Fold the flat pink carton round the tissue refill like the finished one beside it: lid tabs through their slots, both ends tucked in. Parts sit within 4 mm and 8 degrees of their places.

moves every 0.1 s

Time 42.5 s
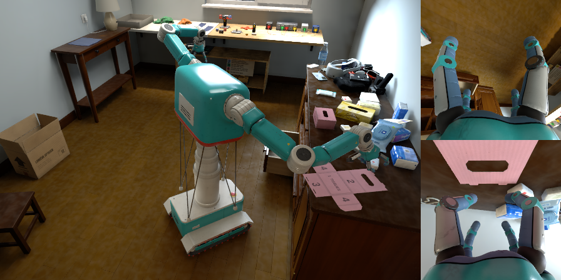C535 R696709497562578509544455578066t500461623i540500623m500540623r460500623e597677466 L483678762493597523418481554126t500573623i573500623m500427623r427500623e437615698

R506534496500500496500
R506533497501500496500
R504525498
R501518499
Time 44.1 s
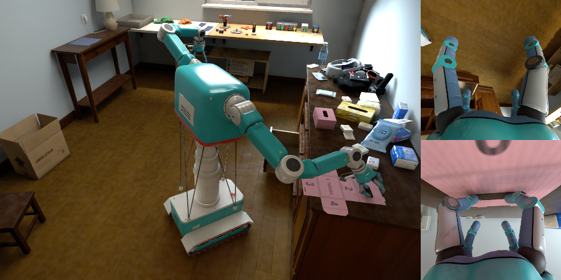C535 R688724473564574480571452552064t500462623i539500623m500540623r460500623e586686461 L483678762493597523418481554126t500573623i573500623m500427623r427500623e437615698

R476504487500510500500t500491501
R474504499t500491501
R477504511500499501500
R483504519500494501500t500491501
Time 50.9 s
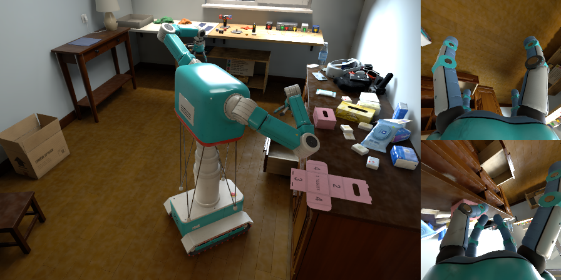C535 R621694596526579556496443582018t500485623i596500608m500516623r483500623e614687503 L483678762493597523418481554126t500573623i573500623m500427623r427500623e437615698

B512500504
R500499500 B523500508
B535500512
B546500516
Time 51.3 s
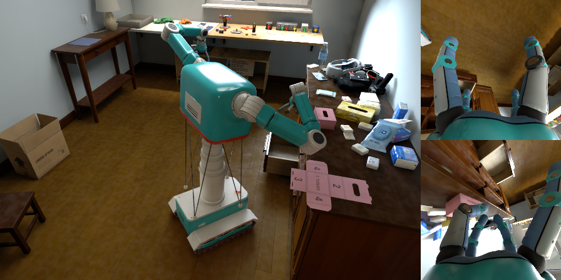C535 R631694604524579556494443582018t500485623i596500608m500516623r483500623e624687510 L489678767493597523417482552126t500573623i573500623m500427623r427500623e443615701

B554501519
B560501521
L499499500 B564502520
B564502520
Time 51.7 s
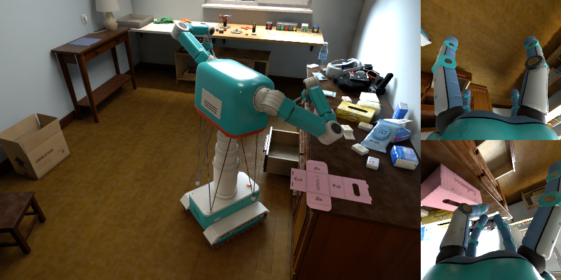C535 R652694626520579558488443581018t500485623i596500608m500516623r483500623e650687530 L499678778491597522413481546126t500573623i573500623m500427623r427500623e457615709

B562502518
B557503513
B550503510
L498498499 B540504504
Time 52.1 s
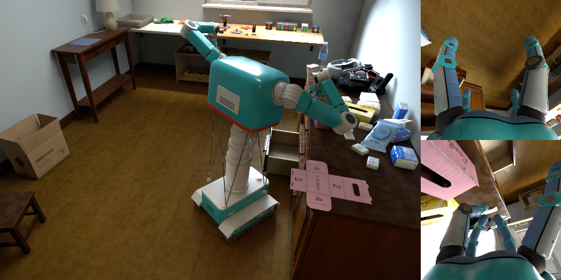C535 R670695646516579559483443581018t500485623i596500608m500516623r483500623e675687551 L507678788490597522410481540126t500573623i573500623m500427623r427500623e470615716

B529504499
B517505491
hold
hold
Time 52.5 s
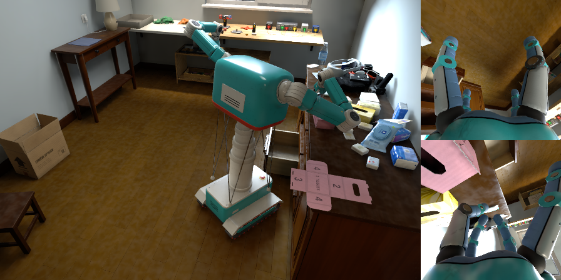C535 R674695649516579559483443581018t500485623i596500608m500516623r483500623e682687557 L512678792490597522411481541126t500573623i573500623m500427623r427500623e476615721

hold
hold
hold
hold
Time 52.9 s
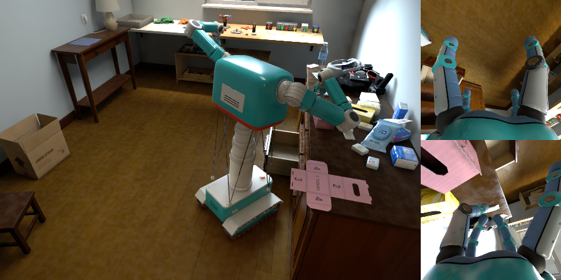C535 R674694649517579559483443581018t500485623i596500608m500516623r483500623e682687556 L513678792490597522411481541126t500573623i573500623m500427623r427500623e477615721

hold
B500500500
B500500497
B499500493
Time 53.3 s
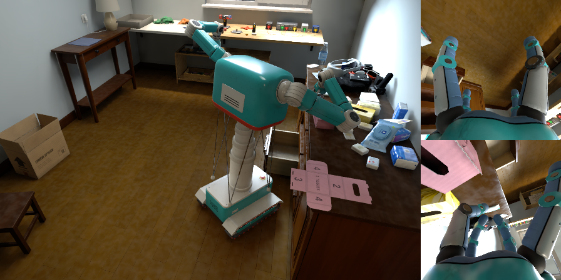C535 R675695649517579559484443581018t500485623i596500608m500516623r483500623e682687556 L514678793490597522411481541126t500573623i573500623m500427623r427500623e478615722

B499500487
B499499481
R500499499 L500499500 B500499473
L501499500 B500498468
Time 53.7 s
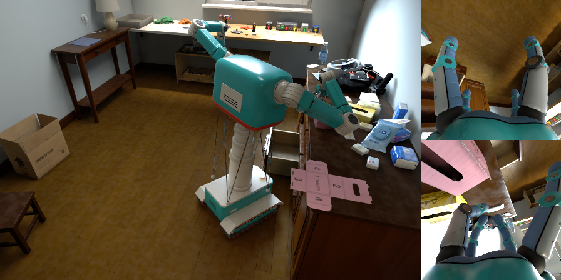C535 R676694641521579558489443582018t500485623i596500608m500516623r483500623e678687550 L524678795491597523414482547126t500573623i573500623m500427623r427500623e483615727

B500497462
L501499500 B500496457
R500499499 B500495452
B501494445
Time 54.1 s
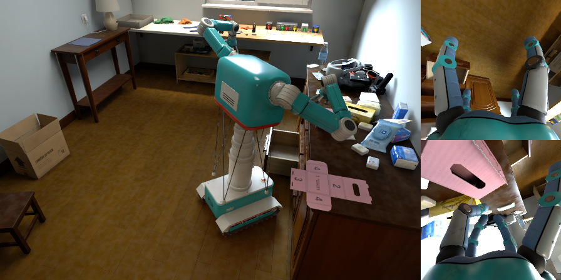C535 R678694627528579555499443582018t500485623i596500608m500516623r483500623e669687537 L548678800494597523420482558126t500573623i573500623m500427623r427500623e497615736

B501493440
B500492438
L500499500 B500490434
B500488430
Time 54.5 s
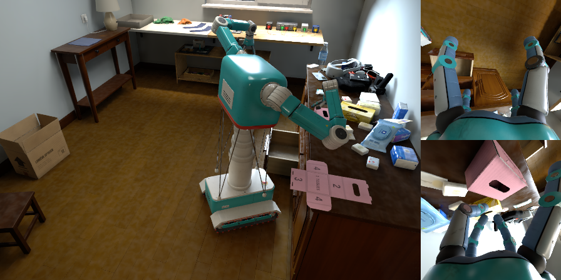C535 R679694605538579548515443581018t500485623i596500608m500516623r483500623e653687519 L584678800499597524433482572126t500573623i573500623m500427623r427500623e521615747

R501500499 L502499499 B500487428
B499485426
L500499500 B499483426
B498481424
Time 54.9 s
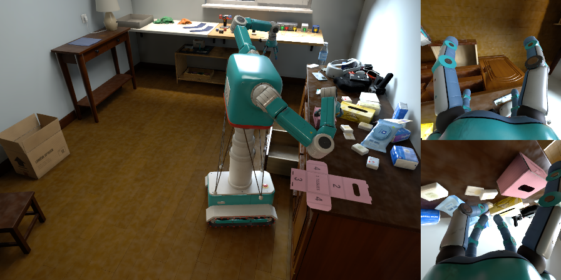C535 R675694580548579538533443575018t500485623i596500608m500516623r483500623e630687502 L628678791505597524451481585126t500573623i573500623m500427623r427500623e553615754

R500499499 B498479421
B498476420
B498474421
B497472422
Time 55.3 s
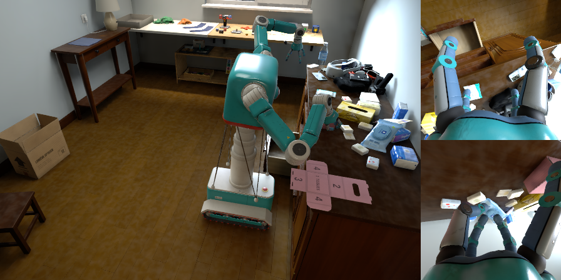C535 R664694554556579525551443564018t500485623i596500608m500516623r483500623e601687490 L672678770510597522474481595126t500573623i573500623m500427623r427500623e590615753

L499499500 B497469423
B497466421
B497464420
B498462419
